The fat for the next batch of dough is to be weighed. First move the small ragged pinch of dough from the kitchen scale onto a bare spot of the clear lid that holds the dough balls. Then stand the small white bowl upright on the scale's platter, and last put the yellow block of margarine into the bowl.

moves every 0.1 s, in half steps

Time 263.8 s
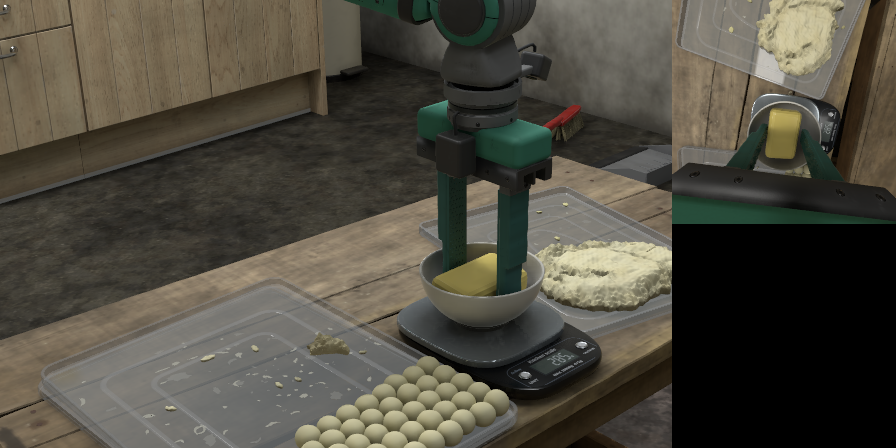C524 R529627491500600500562500422061e448534540

hold
hold
hold
R499498504
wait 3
R500484500
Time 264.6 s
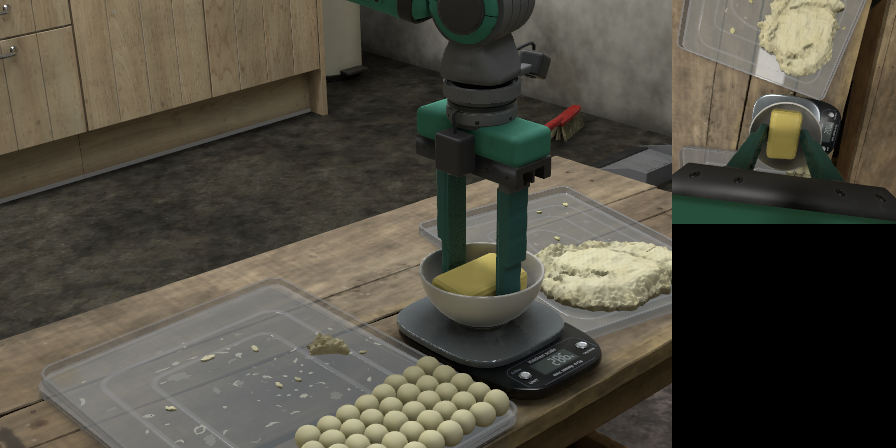C524 R528627491500600500563500422061e448534540

R500464500
R498440499
R489422499500500500540
R470418502500500500540
R449422504500500500540
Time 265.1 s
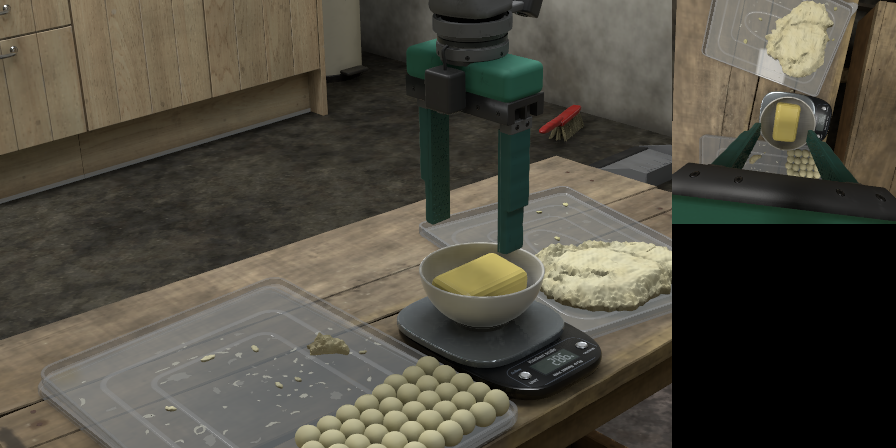C524 R525610491501600500563500422099e447530548

R439430505501500502529
R438440503
R451454502
R467470501
R484486501
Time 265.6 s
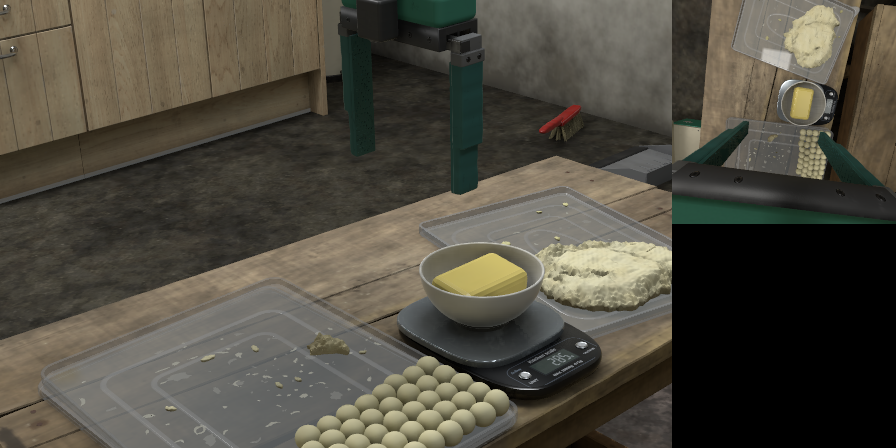C524 R512595492501600500563500422128e440530557

hold
hold
hold
hold
hold
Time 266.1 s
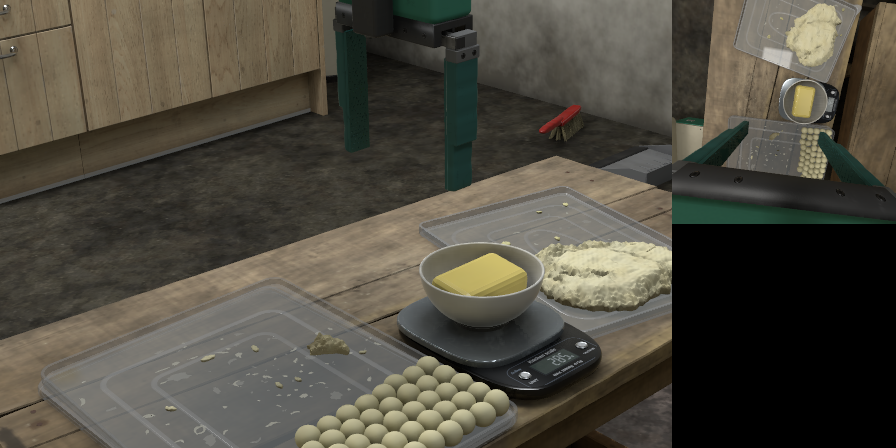C524 R511594492500600500563500422128e440530558

R499500498
hold
hold
hold
hold
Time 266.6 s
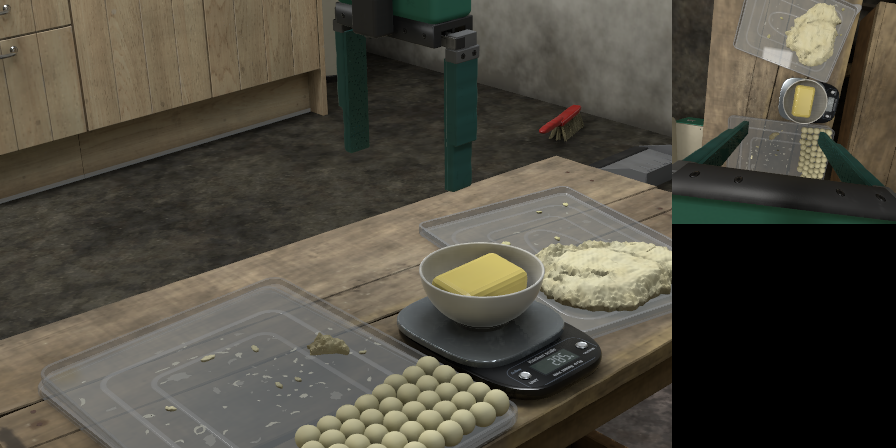C524 R511594492500600500563500422128e440530557

done
